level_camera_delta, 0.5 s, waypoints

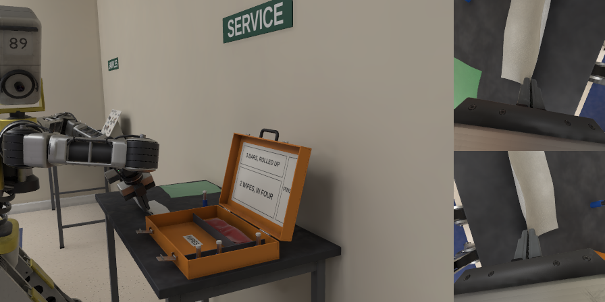R -292 406 1393, 18 90 40, 84 -36 41, 2. L -379 406 1573, 40 91 -4, -84 35 -40, 2. Base. Camera 450, 0 16 99, 100 3 0

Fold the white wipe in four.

R473520487503500495498 L473519487502500495498 B500500500
